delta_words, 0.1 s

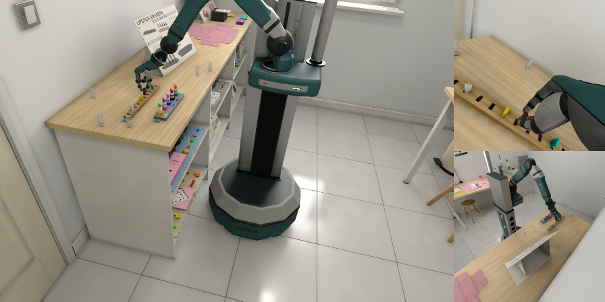R -338 664 1278, -5 98 -18, -97 0 26, 1, tips 15 34 125, 16 58 126, 6 43 69. Base. Camera 1526, 4 62 79, 100 -6 0

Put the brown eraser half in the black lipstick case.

R up 34 tipaway 0 close 1t500504499i501496499m500500499 B500500500
